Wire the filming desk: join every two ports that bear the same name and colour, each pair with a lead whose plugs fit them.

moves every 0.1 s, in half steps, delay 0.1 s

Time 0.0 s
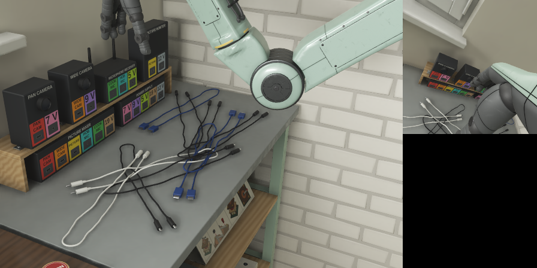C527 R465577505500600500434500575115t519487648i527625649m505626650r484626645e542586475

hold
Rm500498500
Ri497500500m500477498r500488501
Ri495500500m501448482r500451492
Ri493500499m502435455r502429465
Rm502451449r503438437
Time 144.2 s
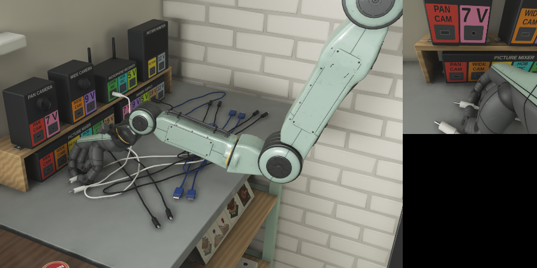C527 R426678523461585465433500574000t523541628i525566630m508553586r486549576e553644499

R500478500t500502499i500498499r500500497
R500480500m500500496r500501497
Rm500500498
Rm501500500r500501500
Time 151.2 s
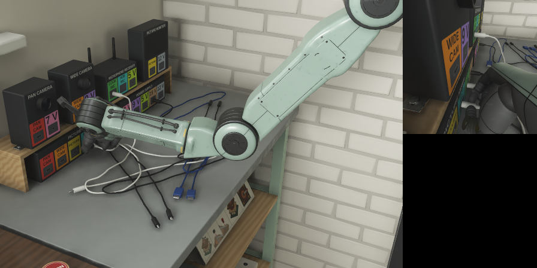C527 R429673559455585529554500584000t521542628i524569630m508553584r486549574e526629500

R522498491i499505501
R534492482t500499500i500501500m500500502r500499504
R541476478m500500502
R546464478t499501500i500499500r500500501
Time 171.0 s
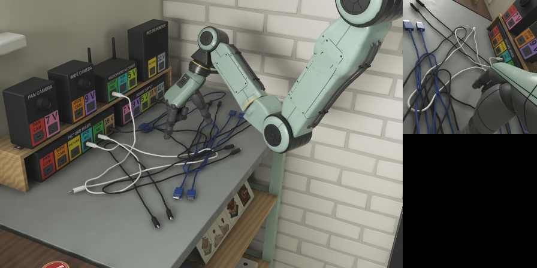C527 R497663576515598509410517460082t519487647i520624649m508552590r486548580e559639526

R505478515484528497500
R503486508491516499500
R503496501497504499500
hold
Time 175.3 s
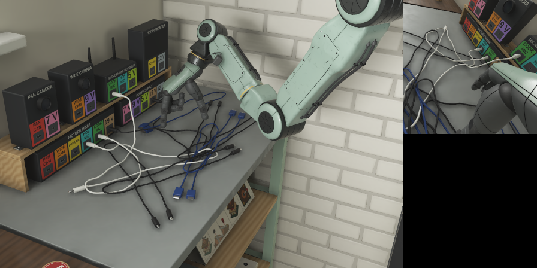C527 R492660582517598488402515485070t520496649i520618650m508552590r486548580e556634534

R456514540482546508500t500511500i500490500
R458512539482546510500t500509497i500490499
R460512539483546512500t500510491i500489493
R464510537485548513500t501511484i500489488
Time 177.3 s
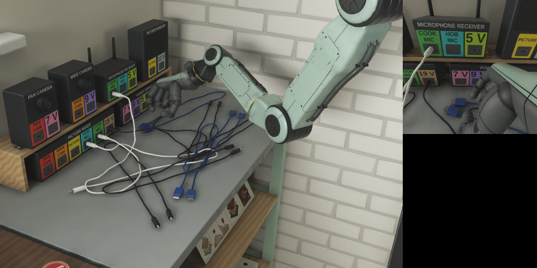C527 R472667601462585462429500570016t522531629i523581631m508552590r486548579e561637532

R499496490500498494500t500497500i500503500
R497492480503496489500t499493500i499507500
R497488473504496486500t499490502i499510502
R498488469503494484500t496489508i498511507
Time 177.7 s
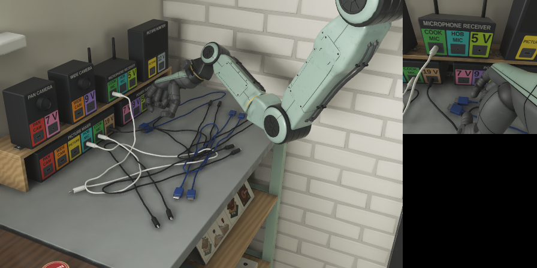C527 R472666599468587463428503569023t522527629i522585631m508552590r486548579e560637531

R497488467505494484500t496489514i497510513
R497488467505494484500t498490516i498511517
R497490465503492482500t503490512i499506511
R495494466503492482500t502489507i500510506
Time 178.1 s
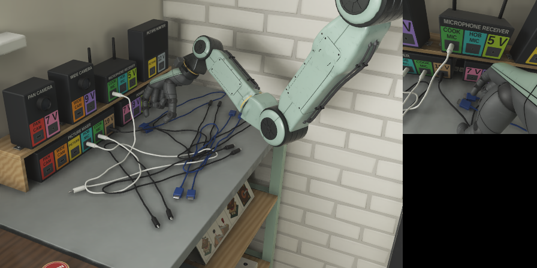C527 R472663591481592465425509566044t519513645i519601647m508552590r486548579e558637529

R496498468504494482500t501489502i500510501
R497500467504494482500t499489501i500513501
R497502465503494482500t500488500i500511500
R495502466503494484500t499488499i500511499
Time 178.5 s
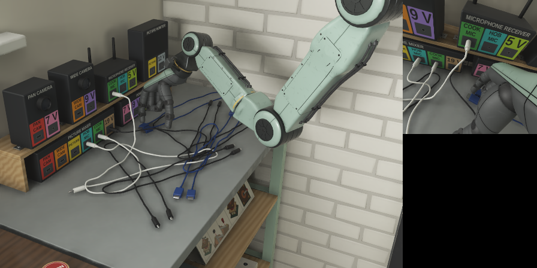C527 R472663584495594467424518563064t520500649i519614650m508552590r486548579e554637527

R497502472504494486500t499489498i500509498
R497502480503496489500
R499500490502498493500t500496499
hold
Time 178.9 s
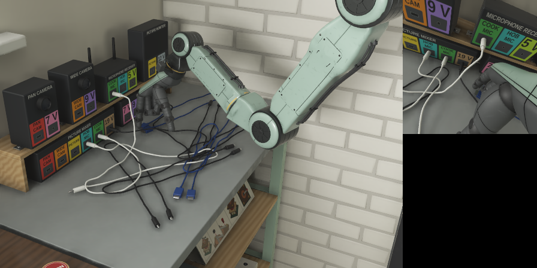C527 R472664579505595469424524561081t519488647i519624648m508552590r486548579e551636525

hold
hold
hold
R500508500
R499518498
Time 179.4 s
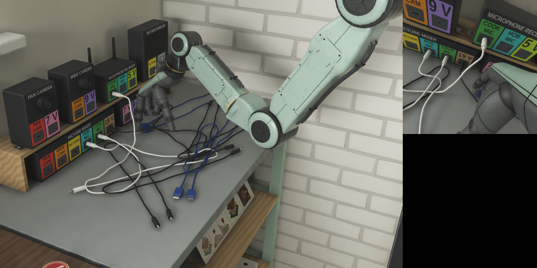C527 R472664579506595469424524561083t519487647i519625648m508552590r486548579e551636525

R499522498
R500522500
R500518500
R503514501
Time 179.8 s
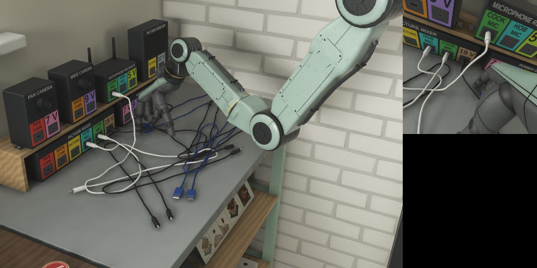C527 R472668578506595469424524561083t519487647i519625648m508552590r486548579e551637524

R506506504
R509502509
R513500515
R518500517
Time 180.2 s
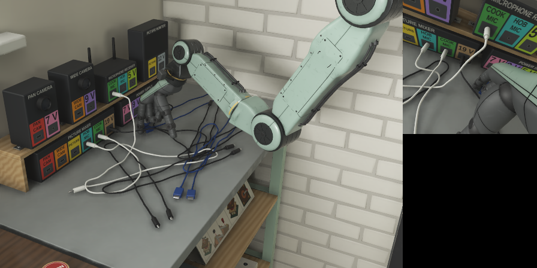C527 R473670580506595469424524561083t519487647i519625648m508552590r486548579e552637524

R519500519
R520500521
R522498520
R522500520
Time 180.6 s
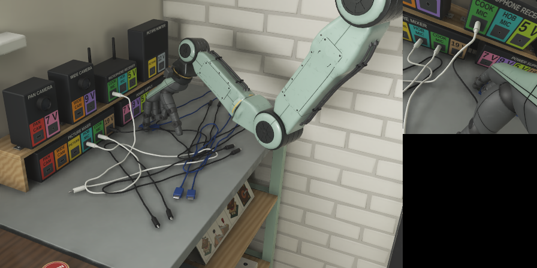C527 R478670584505595469424524561083t519487647i519625648m508552590r486548579e554637526

R522500522
R522500520
R519500519
R519500519
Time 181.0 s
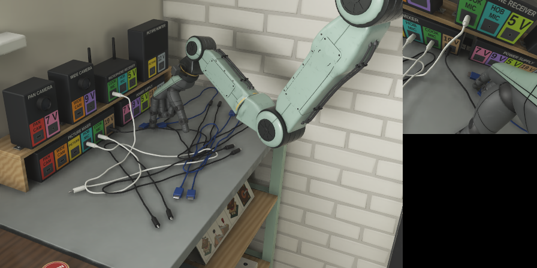C527 R482670589505595469424524561083t519487647i519625648m508552590r486548579e555637528

R516500516
R512500511i501500500
R503496501
R494492496
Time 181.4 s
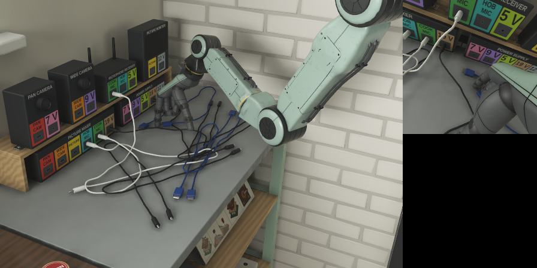C527 R485670592505595469424524561083t519487647i520625648m508552590r486548579e557637529

R492480494
R497470499
R511462522i499500500
R525460544
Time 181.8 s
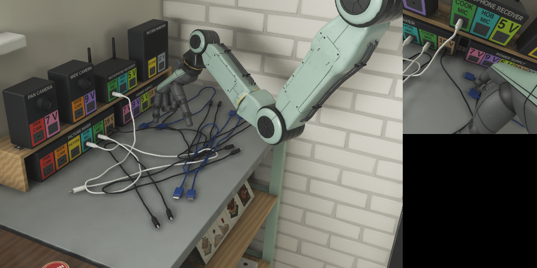C527 R485665591506595469424524561083t519487647i520625648m508552590r486548579e555636530

R528460552
R526466546
R515480527
hold
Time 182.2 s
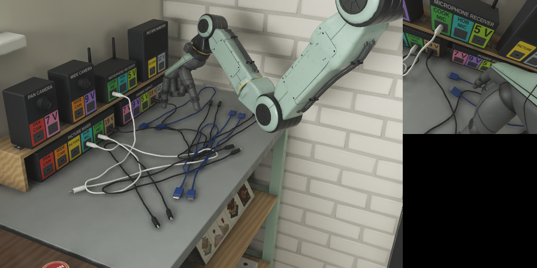C527 R490657602505595469424524561083t519487647i519625648m508552590r486548579e555632538

hold
hold
hold
hold
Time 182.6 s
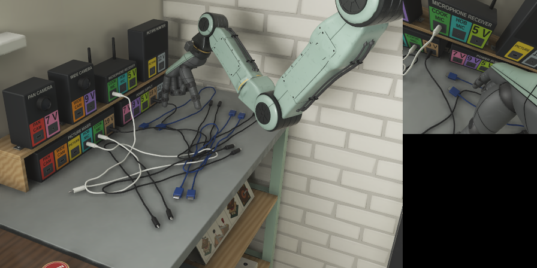C527 R490657602506595469424524561083t519487647i519625648m508552590r486548579e555631539

hold
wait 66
R497496503497504509500t500506502i500494502
R492494509494508519500t500510502i500490502
R487508513491514530500t500512501i500487501
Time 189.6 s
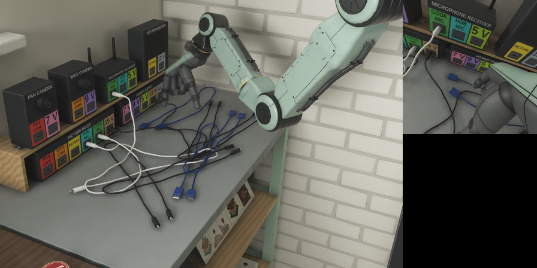C527 R490656602503595468424523561081t519487648i519624649m508552590r486548579e556631539

R482526516490520539500t500512500i500488500
R484540516491522541500t500509499i500490499
R483542512492518539500t500509500i500491500
R485538507494512527500t500509499i500490494
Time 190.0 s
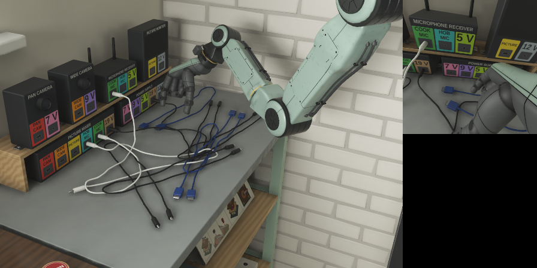C527 R485660605474589463429508570058t520503649i519608650m508552590r486548579e562635535

R491532505499508515500t500510494i501489488
R496520501t501511486i502490483
R499506498501502502500t502510483i503491486
Ri502491492
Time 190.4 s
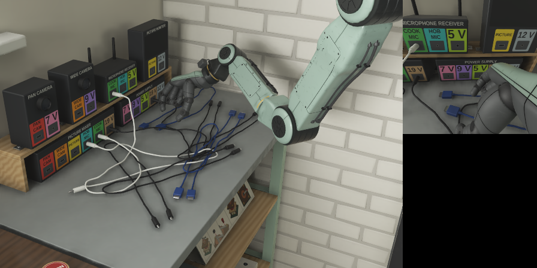C527 R483667606460584463433500574038t520515643i521593638m508552590r486548579e565638532

Rt501506492i501491497
Rt500506496i500497499
Rt500507498i500496500
Rt500504501i500499500
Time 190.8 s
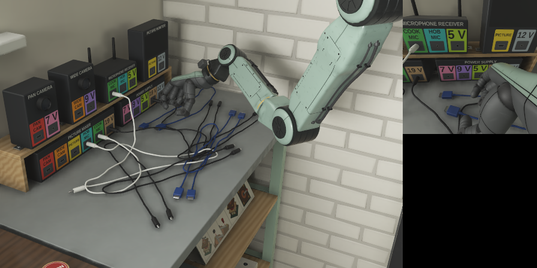C527 R483667606460584464433500574024t522524629i523583630m508552590r486548579e566638532

Rt500503501i501493498m500500498r500501499
Rt500499500i500499500m500501500r500500501
Rt501502499m500500501r500500501
Rt501506497i500496499m501500500r501500500
